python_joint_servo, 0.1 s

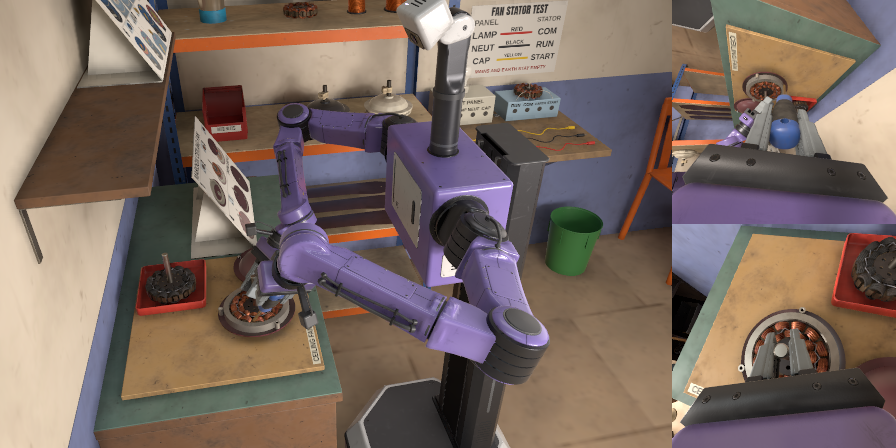R joints 93 35 71 121 19 70 63, 501 -16 103, 62 27 -73, 40 -92 -1, 19. L joints 110 81 87 118 92 84 108, 466 237 287, 25 -53 -81, 97 14 21, 33. Torso joints 735. Base. Camera 510 1072 988, -17 -82 -55, -98 21 -1
right.servo_j([1.623, 0.617, 1.232, 2.117, 0.330, 1.226, 1.092])
right.gripper.move(0.019)
left.servo_j([1.928, 1.411, 1.511, 2.067, 1.612, 1.467, 1.891])
left.gripper.move(0.033)
torso.move(0.735)
base.move(0.000, 0.000, 0.000)

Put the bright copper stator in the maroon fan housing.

right.servo_j([1.614, 0.612, 1.225, 2.115, 0.313, 1.225, 1.103])
right.gripper.move(0.000)
left.servo_j([1.928, 1.414, 1.511, 2.070, 1.613, 1.466, 1.891])
left.gripper.move(0.000)
